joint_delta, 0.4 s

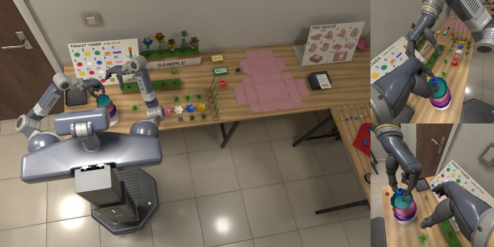R joints 18 51 -23 89 60 -105 -3, 498 -78 299, -26 27 -93, 71 70 0, 94, tips 15 -7 124, 21 101 125, 4 101 125, -12 102 122, -28 101 104. L joints 33 62 -60 102 78 -80 21, 431 -1 295, -30 -30 -91, -70 71 0, 10, tips 16 -28 124, 16 -61 126, 7 -44 68, -10 -41 60, -21 -40 54. Torso joints 591. Base. Camera -386 -211 1685, 38 -15 -91, -17 -98 8

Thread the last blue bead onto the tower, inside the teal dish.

R500500500500500500500499t500500500i500500500m500501500r500500500l500500501 L528441443497459544457490t500495499i500505498m500500500r500500501l500500500 B500500500
